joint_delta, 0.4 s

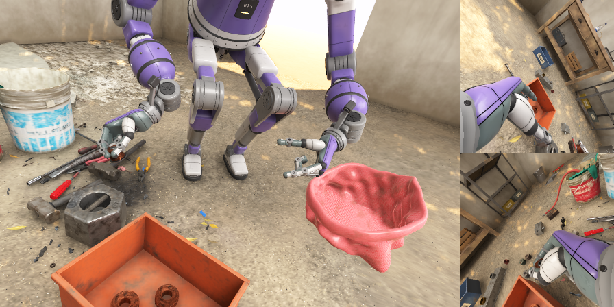R joints 3 25 -17 109 -63 -66 -158, 341 -349 294, 91 -16 -39, -29 -91 -29, 0, tips 20 35 123, 17 54 122, 6 46 60, -10 44 55. L joints 33 31 -21 99 100 -39 14, 435 46 347, -18 -97 -15, -91 11 40, 52, tips 15 -1 126, 15 -92 127, 6 -44 73, -10 -40 65. Torso joints 19. Camera 881 -257 652, -80 29 -52, 24 96 16

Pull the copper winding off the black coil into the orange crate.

R498543464614497573502501t499529486i504480489m500499503r500499500 L549477507448566447549503t500503499i500498499m500500502r500500500
